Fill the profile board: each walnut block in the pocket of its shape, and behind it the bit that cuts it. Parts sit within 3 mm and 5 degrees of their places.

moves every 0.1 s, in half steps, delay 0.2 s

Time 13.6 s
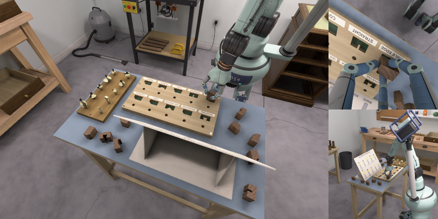C552 R556642382487599495593511466025t500481646i519510646m481510646e597509423

R504500503
R504502503502500500500
R502502500506500499500m508498497
R499504496509500497500
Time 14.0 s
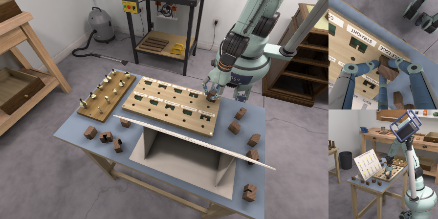C552 R557642383486599495593511466025t500481646i519510646m481510646e597509423

R497504493509500495500
R497506495508500491500
R496508497504500488500
R496510499502500488500
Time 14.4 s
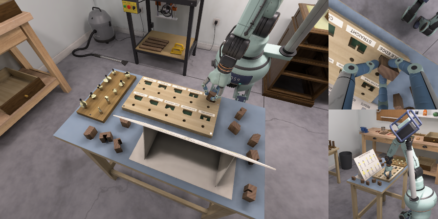C552 R556643382489599501594511467025t500481646i519510646m481510646e595511421

R496512501500500490500
R496510501498500489500
R496508501497502491500
hold
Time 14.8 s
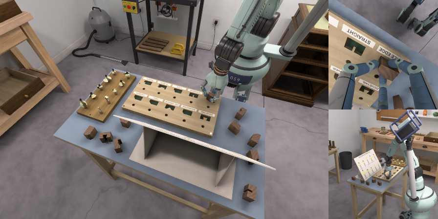C552 R556645382497600502594503467025t500481646i519510646m481510646e592513419

R500502500498500498500
hold
R500500500
hold
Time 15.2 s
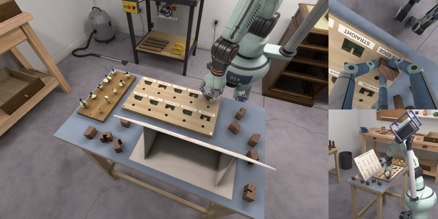C552 R555646382501600500594499466025t500481646i519510646m481510646e591513418

Rt500501500i495499499m504499499
Rt500501500i499500500m501500500
Rt500498500i502501500m498501500
Rt500496500i503502500m497502500
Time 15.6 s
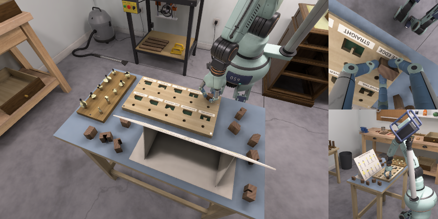C552 R555646382501600500594499466026t500480646i519510646m481510646e591513418

Ri503502500m497502500
hold
Rt500498500i501501500m499501500
Rt500498500i501501500
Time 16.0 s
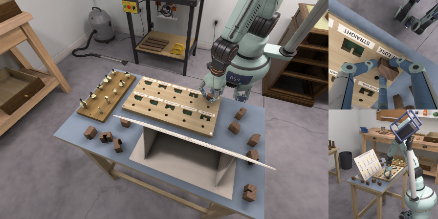C552 R555646382501600500594499466034t500476646i522512647m477512646e591513418

Rt500498500m500501500
Ri500501500
Rt500499500i500501500
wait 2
R500494500
R500486500
R500472500
R502462498t500497500i503502500m497502500
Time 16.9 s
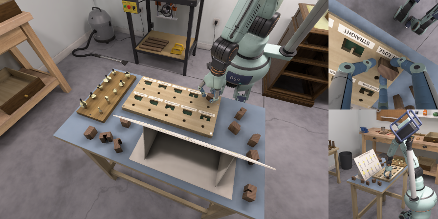C552 R555645382501600500594499466036t500474646i523513647m477513646e591512419

R511452492502504500500
R525450482502510500500
R540454466500518500500
R550468454500524500500
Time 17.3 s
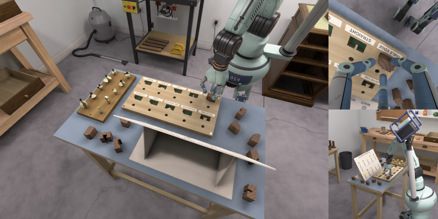C552 R557636381500600501593500464041t500471646i525514647m475514646e597509424

R555490434500530500500
R558510416498534500500
R550522403498538498500
R536528403498536498500
